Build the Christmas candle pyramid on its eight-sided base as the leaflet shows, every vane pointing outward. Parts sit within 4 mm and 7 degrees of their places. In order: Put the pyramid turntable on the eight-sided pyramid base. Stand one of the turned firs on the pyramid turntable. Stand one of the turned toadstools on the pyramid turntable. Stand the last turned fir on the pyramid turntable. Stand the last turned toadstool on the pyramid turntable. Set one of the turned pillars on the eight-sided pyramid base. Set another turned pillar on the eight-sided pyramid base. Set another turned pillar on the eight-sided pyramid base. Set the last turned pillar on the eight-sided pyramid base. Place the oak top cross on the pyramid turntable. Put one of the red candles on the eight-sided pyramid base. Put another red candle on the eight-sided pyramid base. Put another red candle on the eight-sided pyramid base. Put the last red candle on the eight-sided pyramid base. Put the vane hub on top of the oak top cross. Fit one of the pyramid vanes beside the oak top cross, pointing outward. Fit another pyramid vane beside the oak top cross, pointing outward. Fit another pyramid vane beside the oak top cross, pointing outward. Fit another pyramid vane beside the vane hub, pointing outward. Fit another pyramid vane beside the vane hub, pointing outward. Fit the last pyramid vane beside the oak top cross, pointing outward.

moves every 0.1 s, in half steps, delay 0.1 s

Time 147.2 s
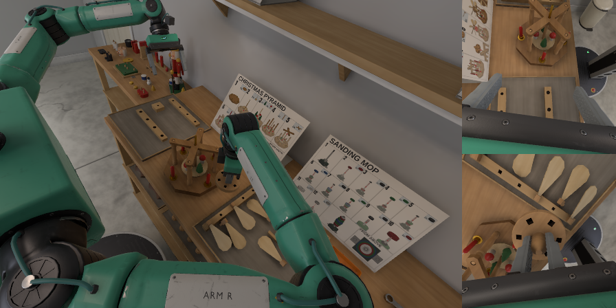C548 R519641346500600500494500400021e551590259 L458613444532579448415500447110e351591451

R446452577e482464599
R444456577500504500500
R440460577502506500500
R438464577502506498500
R438470577502506498500
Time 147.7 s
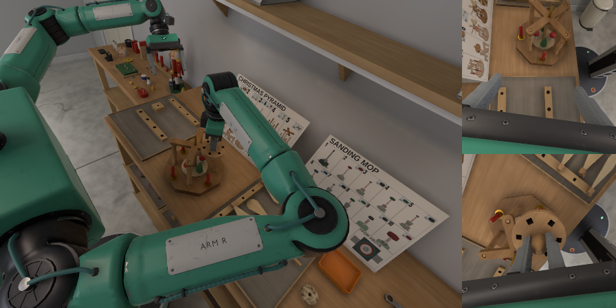C548 R505630368501600500491500400021e546581285 L458613444533579448415500447110e351591451

R440484573502506498500
R446500565e462490578
R466518540502502500500
R485528513502502500500
R498520498
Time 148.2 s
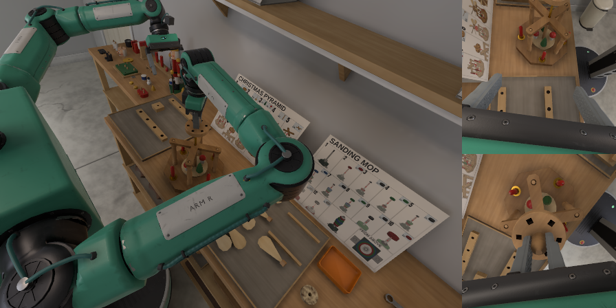C548 R490628386502600500487500401021e537577306 L458613445533579448415500447110e351591451

hold
hold
hold
hold
hold
